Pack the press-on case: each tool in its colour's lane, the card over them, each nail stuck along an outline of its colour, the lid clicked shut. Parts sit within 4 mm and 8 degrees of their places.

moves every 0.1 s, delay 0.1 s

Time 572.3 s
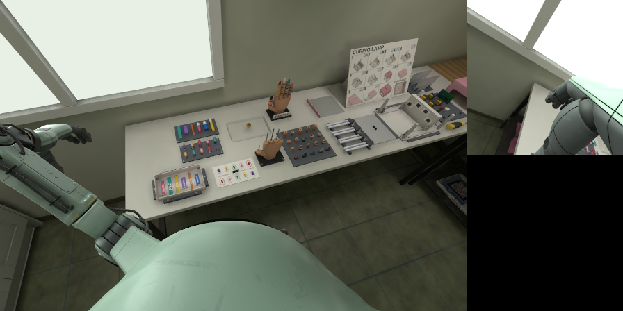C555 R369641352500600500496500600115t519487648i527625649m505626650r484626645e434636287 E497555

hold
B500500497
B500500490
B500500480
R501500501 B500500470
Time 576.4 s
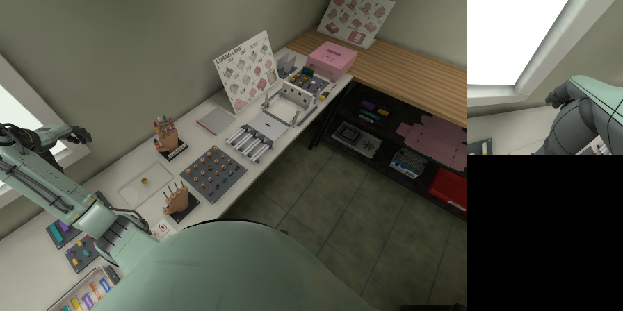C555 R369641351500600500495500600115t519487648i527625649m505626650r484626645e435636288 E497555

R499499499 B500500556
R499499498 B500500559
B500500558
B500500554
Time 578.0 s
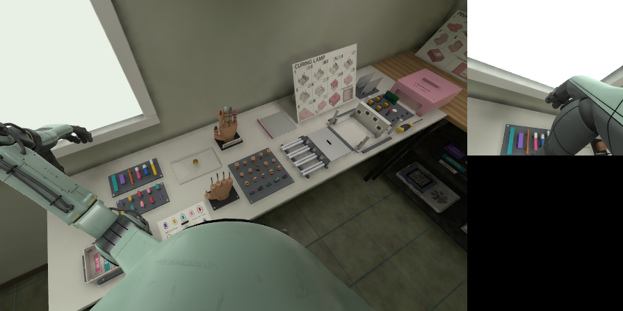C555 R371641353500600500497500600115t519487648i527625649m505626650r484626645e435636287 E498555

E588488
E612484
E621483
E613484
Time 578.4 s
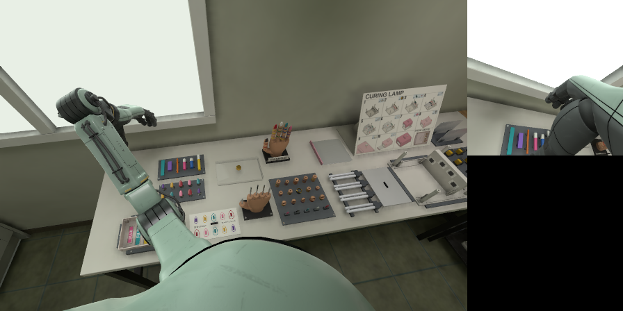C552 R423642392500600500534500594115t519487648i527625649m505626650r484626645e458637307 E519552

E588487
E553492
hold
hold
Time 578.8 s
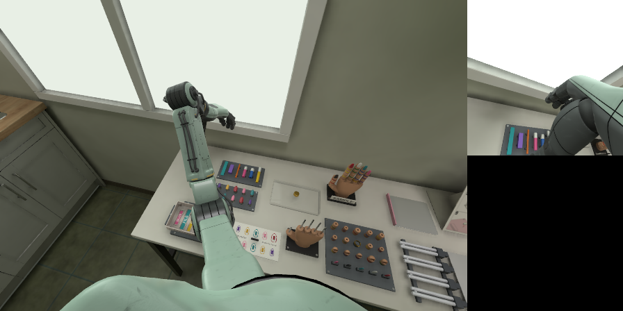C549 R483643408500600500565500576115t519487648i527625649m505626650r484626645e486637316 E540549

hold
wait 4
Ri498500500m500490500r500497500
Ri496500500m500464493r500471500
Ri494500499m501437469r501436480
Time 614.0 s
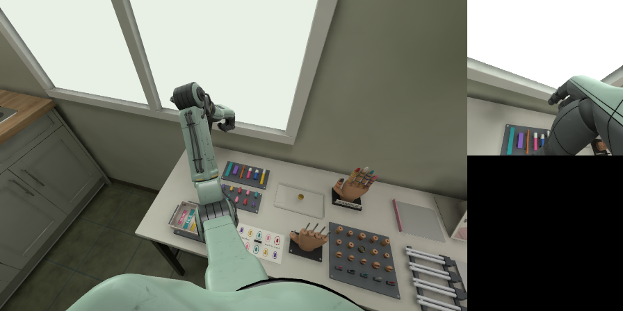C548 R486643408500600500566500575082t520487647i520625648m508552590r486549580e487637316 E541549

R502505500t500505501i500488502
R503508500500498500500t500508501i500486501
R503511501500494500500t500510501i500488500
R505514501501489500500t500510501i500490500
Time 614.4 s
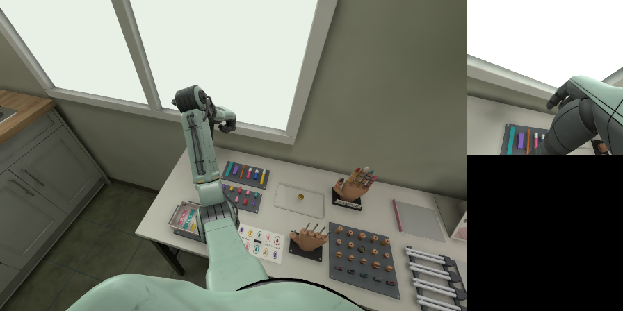C548 R487646408500600500564500577070t520492648i520611650m508552590r486549580e488638315 E541549

R506516501501484500500t500507500i500490500
R505517501501482501500t500505499i500489500
R505516501501482501500t500503498i500489500
R505516501501482501500t500506499i500489500
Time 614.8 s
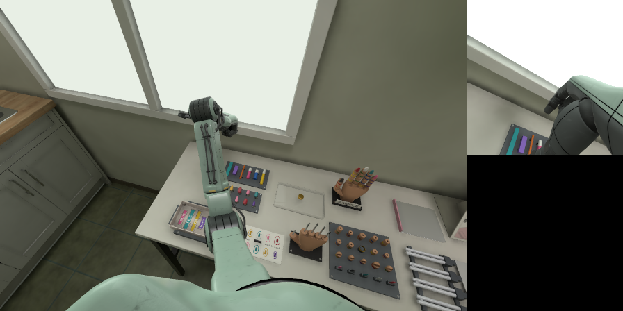C548 R489653409500600501544499590054t520502649i520598650m508552590r486549580e493644311 E541549

R506517501501482501500t500508500i500489500
R506517501501482500500t499510500i500489500
R506516501501482500500t500511500i501489500
R506517501501482501500t500512500i500495500
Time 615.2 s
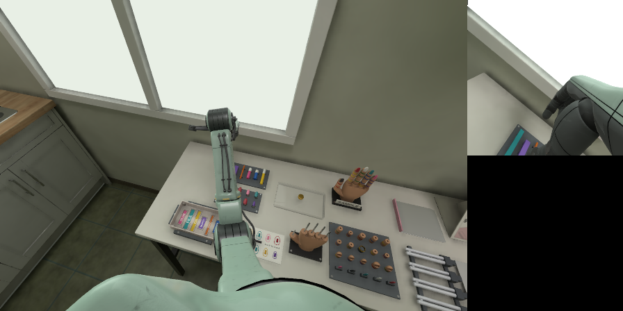C548 R491660410499600502517498599037t519512649i520585650m508552589r486549580e499649306 E541549

R505517501501482501500t500512500i500495500
R505517501501482501500t500511500i500497500
R506517501501482501500t500511500
R506516502501482501500t500511500
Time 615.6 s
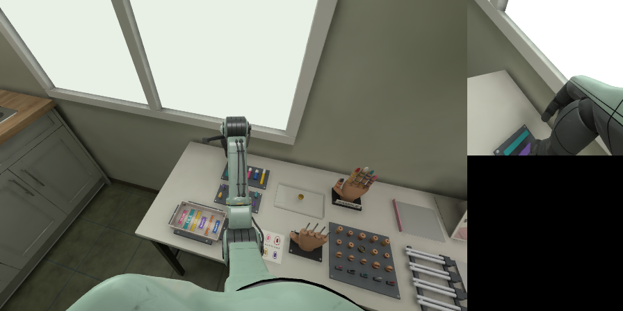C548 R494668410498600502489497599021t519526649i520579650m508552589r486549580e505651303 E541549

R506517501501482501500t500506499i501491498m500500499r500500498
R506517501501482500500t500500499i500499500m500501500r500500499
R505517501501482500500t500501500
R505516502501482501500t500506499i500497499
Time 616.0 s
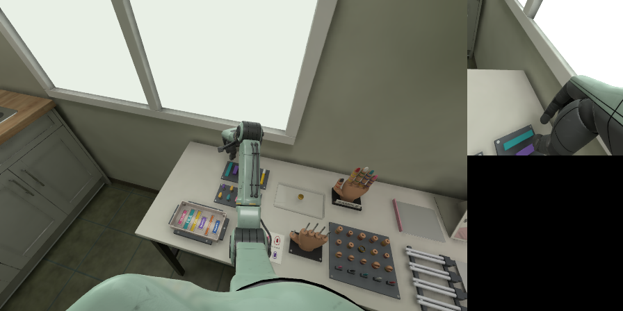C548 R496675411497600503461496592012t519532648i521575649m508553589r486549579e510651303 E541549

R506516502500482501500t501516497i502486496m500500496r500500497
R506516501500482500500t500500501i500502500m500499500r500500501
R506517501501482500500t500496501i499507502
R505517501501482501500m500500502
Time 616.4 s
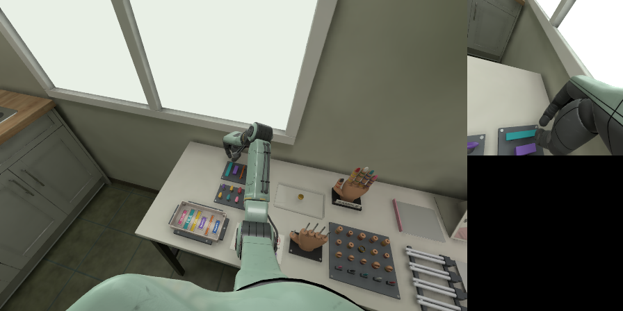C548 R498683412496600502437496578002t520540648i522570648m508552588r486549579e514649306 E541549

R506516501501482501500m500500501
R506516502501482500500
R506517502500482500500
R505517501500482500500
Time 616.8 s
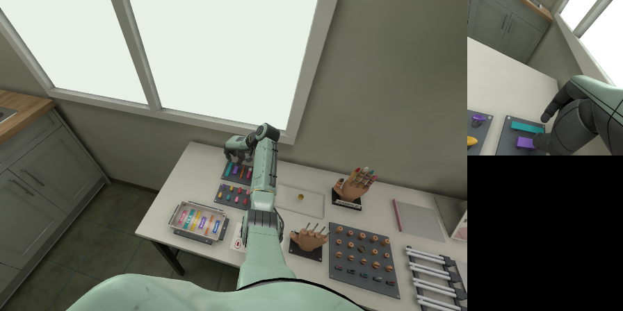C548 R501691412495600502418494557010t520535648i521577650m508552590r486549580e518643312 E541549

R505516501501482500500
R504514501501487500500
R503511501500493500500
R501508500500497500500
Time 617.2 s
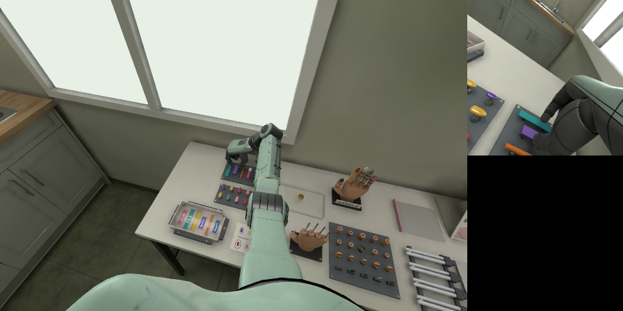C548 R503697413494600502407494537011t520535648i521577650m508552590r486549580e521634320 E541549

R501504500
R500503499
R500501500
hold
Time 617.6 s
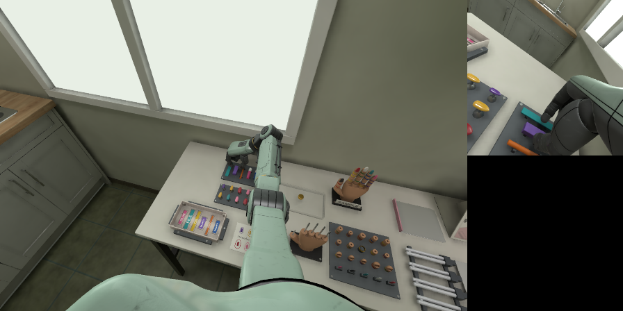C548 R503699413494600502407494535011t520535648i521577650m508552590r486549580e522633322 E541549

hold
R500506500
R501511500
R501511500
R500509500501500501500
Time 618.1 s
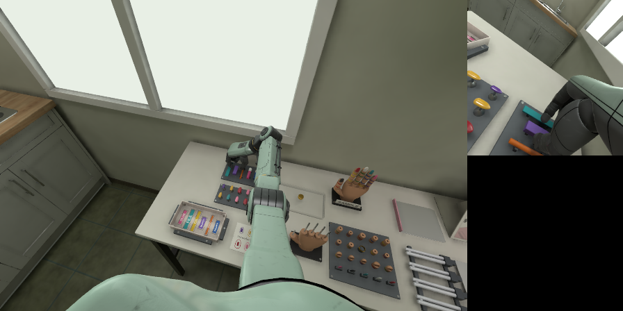C548 R503702413494600501407494535011t520535648i521577650m508552590r486549580e522632323 E541549

R500506500
R500504500
hold
hold
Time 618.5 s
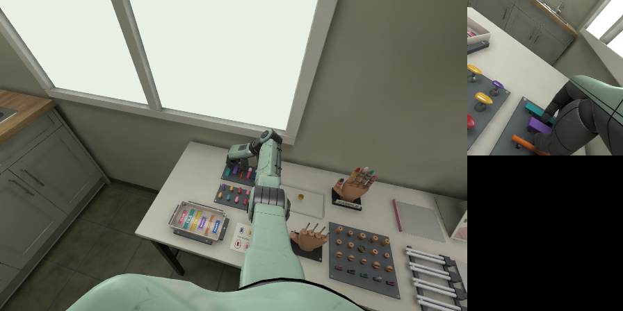C548 R503705413493600502407493535011t520535648i521577650m508552590r486549580e522631323 E541549

Rt500501500i500498500
Rt500504500i501495500
Ri501494500
Rt500504500i501494500
Rt500503500i500497500
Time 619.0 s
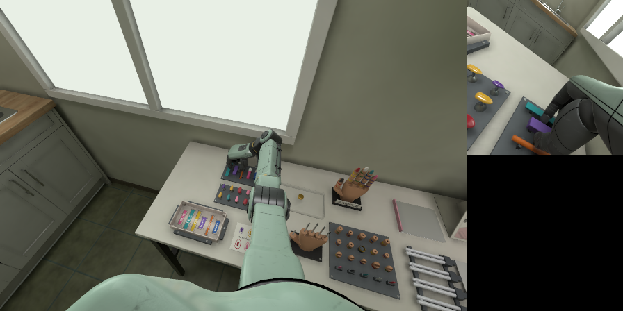C548 R503705413493600502407493535006t520537648i521573650m508552590r486549580e522631323 E541549

Ri500497499m500500499r500500499
Rt501506498i501493497m500500497r500500496
R500501500t501507498m500500496
Rt500508498i501492498m500500496r500500496
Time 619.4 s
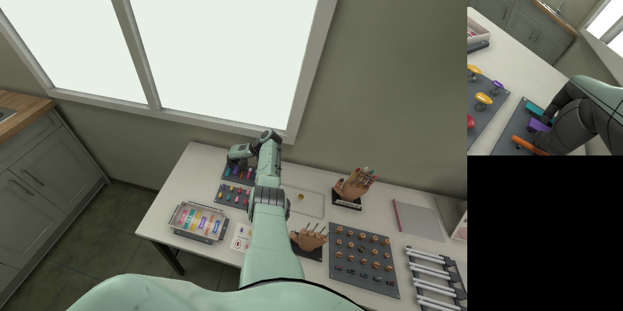C548 R503705413493600502407493535005t520538649i521571650m508552589r486549579e522631323 E541549

Rm500500496r500500497
Rm500500496r500500497
Ri501492498m500500496r500500497
Rt501508498m500500496r500501497
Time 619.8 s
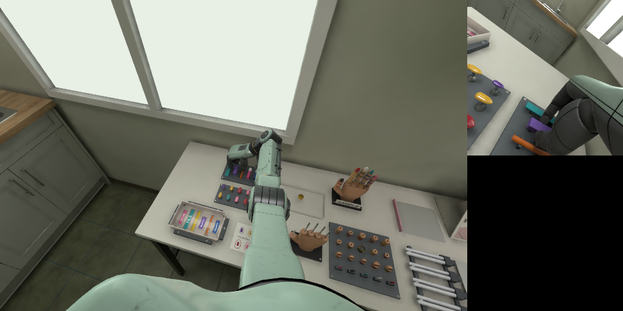C548 R503705413493600502407493535004t519539648i521571650m508553583r486549574e522631323 E541549

R500500500
R500496500m500500496r500501497
R500491498
R497485493m500501497r500501497
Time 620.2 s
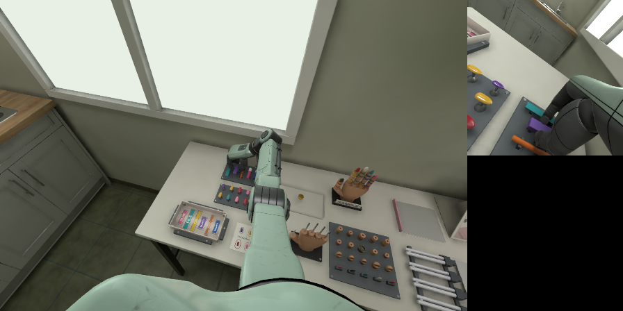C548 R503704413493600502407493535004t519539648i521571650m508553579r486550571e522631323 E541549

R493482487
R488486478499500501500
R484492469498500502500
R481497464
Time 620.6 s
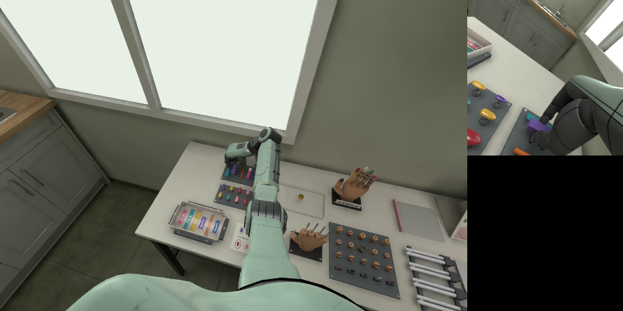C548 R500698407493600502407492535004t519539648i521571650m508554576r486551568e520640315 E541549

R478499459499499502500
R475500453498499503500
R474500451498500503500
R474501451498500503500
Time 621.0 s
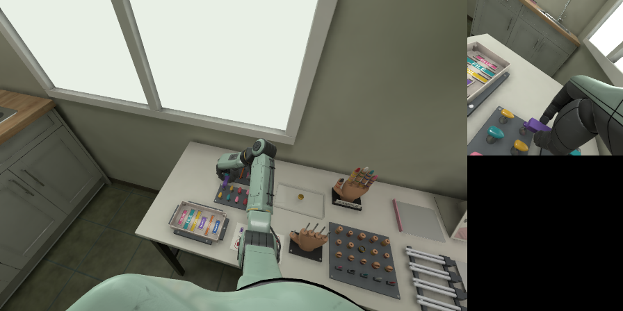C548 R490697389490599501407490535004t519539648i521571650m508554576r486551568e515654298 E541549

R474501451498499503500
R474501452498499503500
R474501452498500503500
R475502452498500503500
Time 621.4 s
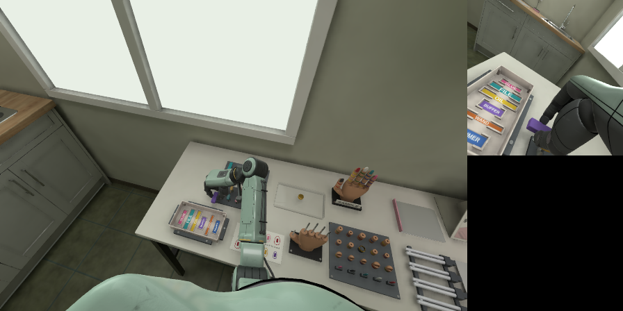C548 R479697368486599499407487535004t519539648i521571650m508554576r486551568e510664279 E541549

R478505458498499503500
R483508468498499503500
R490511482
R496512493
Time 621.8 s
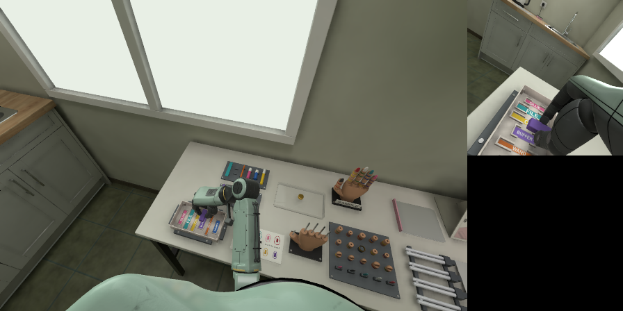C548 R469699350482598498408484535004t519539648i521571650m508554576r486551568e508668262 E541549

R499508499499500501500
hold
hold
hold
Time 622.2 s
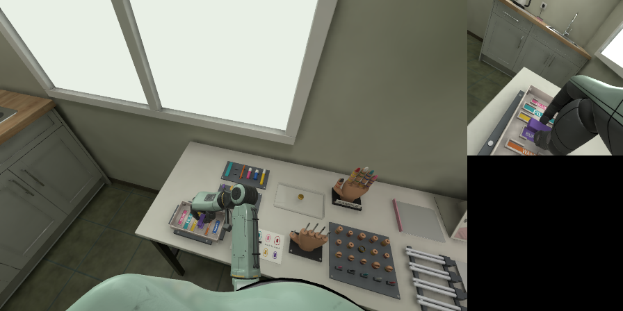C548 R468702348481598496408484535004t519539648i521571650m508554576r486551568e508669260 E541549

R500504500
R500508500499501500500
R500508499
R500506500500501500500
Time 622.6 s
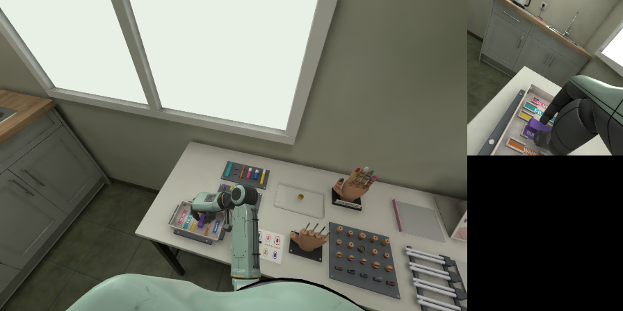C548 R468704348481598496408484536004t519539648i521571650m508554576r486551568e508669260 E541549

R500505500
R500504500
R500502502
R500500503501500500500
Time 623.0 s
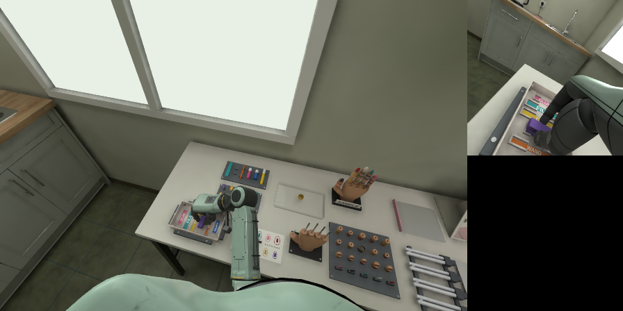C548 R468706348481598496408484537004t519539648i521571650m508554576r486551568e508669259 E541549

R500500500505500499500
R500501497508500498500
R501501496506500498500
R502501498502500498500
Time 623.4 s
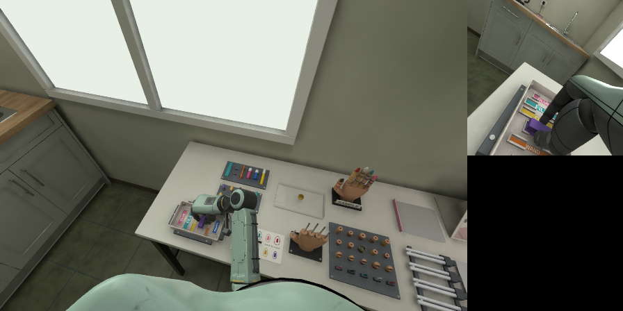C548 R468706348483598502408483536004t519539648i521571650m508554576r486551568e507669256 E541549

R500502500498500493500
R497502501496500487500t501506498i501494498r500501499
R497501501498500490500t500502500i500498500r500501500
Rt500499500i500501500r500499500
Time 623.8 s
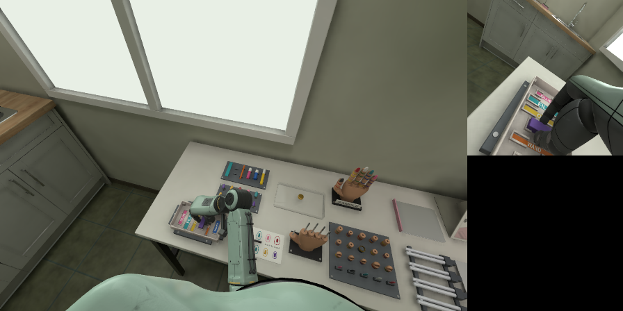C548 R468707348494600501407494536004t519539648i521571650m508554576r486551568e507669257 E541549

Rr500499501
Rt500499500
Rt500499500i500501500
Rt500497500i499503500
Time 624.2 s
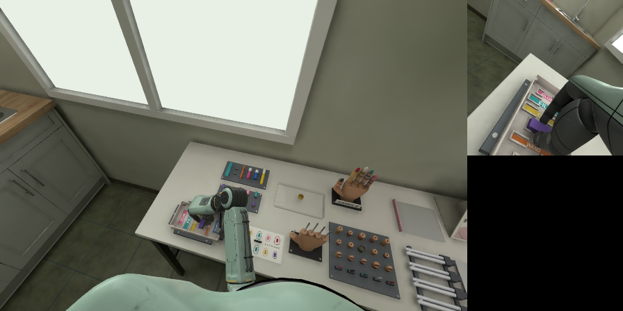C548 R468707348497600501407496536007t519537649i521573651m508554576r486551568e506669257 E541549

Rt500496500i499505500
Rt500497500m500500502r500499502
Rt501500500r500498506
Rt500501500m500499508r500498507
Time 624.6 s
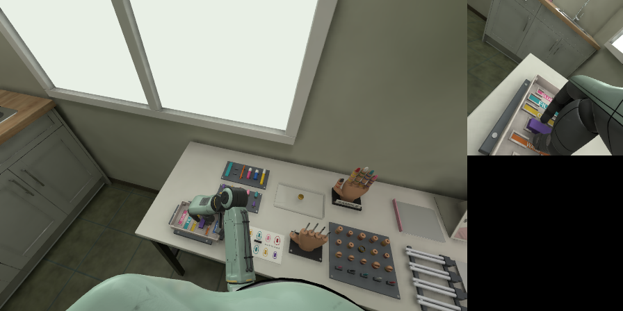C548 R468707348497600501407496536012t519533649i520577651m508554577r486551569e506669257 E541549

Rm500499505r500499507
Rt500501500m500497506r500500505
Rm500498505r500500504
hold
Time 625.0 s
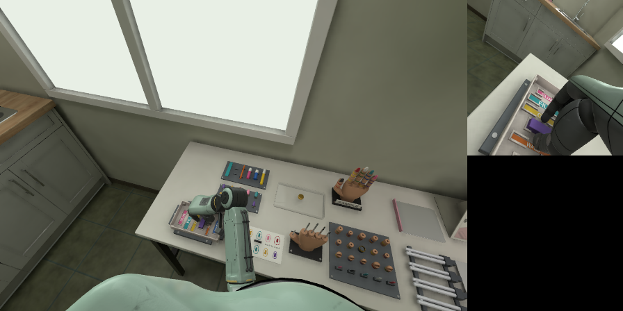C548 R468707348497600501407496536011t519534649i520578651m508552583r486549577e506669257 E541549

R500499500
R500493500m500501502
R500487502
R503480509
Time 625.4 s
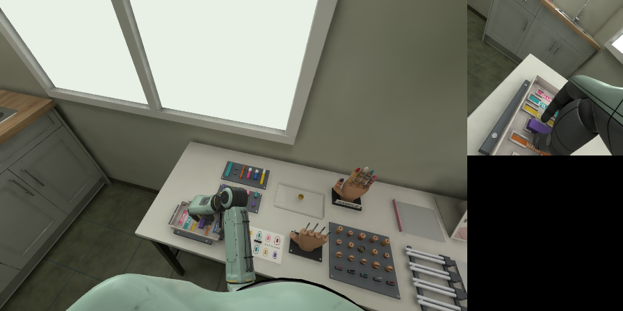C548 R468705348497600501407496536010t519535649i520578651m508551588r486548579e506669258 E541549

R508476519t500501500i500499499m499501501
R513482534
R516492544
R519497548m500501501
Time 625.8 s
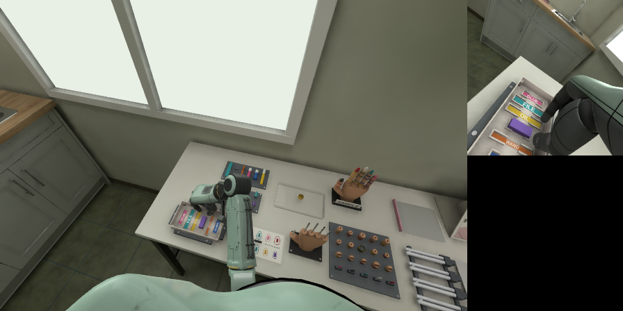C548 R471698357497600501407496536009t519536649i521577650m508552589r486548579e507667268 E541549

R519499549
R519499549
R519499549
R519500549
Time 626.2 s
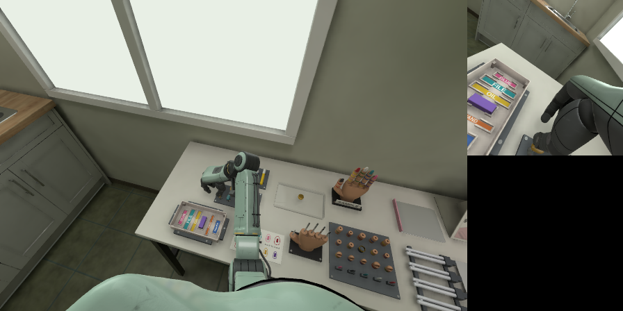C548 R480697378496600500407496535010t519536649i521577650m508552590r486548579e509660288 E541549

R519500548
R517500544
R515500540501500499500
R514501535
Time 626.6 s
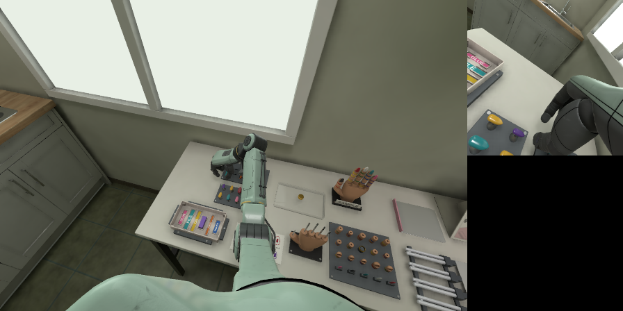C548 R488697399496600500407496535010t519536649i521577650m508552590r486548579e513648307 E541549

R512502531
R510503527
R506505519
R503507510
